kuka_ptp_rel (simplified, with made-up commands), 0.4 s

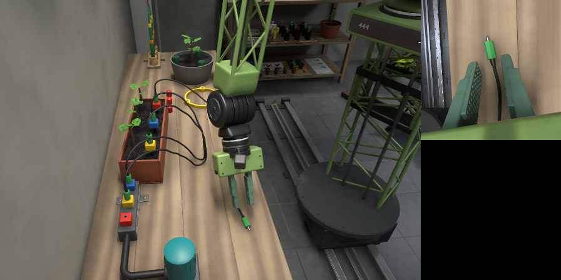R joints 0 64 108 99 29 14, 857 118 43, 19 48 -86, 94 -35 1, 26. Torso joints 883. Base. Camera 1237 485 646, -48 -63 -61, -80 60 0

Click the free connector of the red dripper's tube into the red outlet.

PTP_REL {A1 0.01, A2 0.34, A3 -0.38, A4 -0.77, A5 0.56, A6 0.93}
